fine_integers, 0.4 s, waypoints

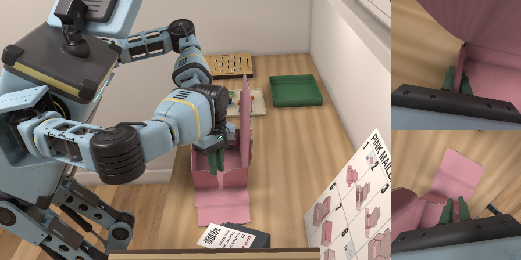R 515 -198 111, 1 -1 -100, -73 -68 0, 14. L 536 76 22, 46 8 -88, 7 -100 -5, 12. Base. Camera 577 -1160 764, -10 87 -48, 99 7 -8
51471,-19845,11136,28781,-12489,150,1399,53554,7592,2200,-29829,-845,-7330,1200,0,0,0

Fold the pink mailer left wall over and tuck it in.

51647,-19842,11045,28774,-12485,119,1399,53726,7572,2114,-29781,-823,-7418,721,5,-8,-2
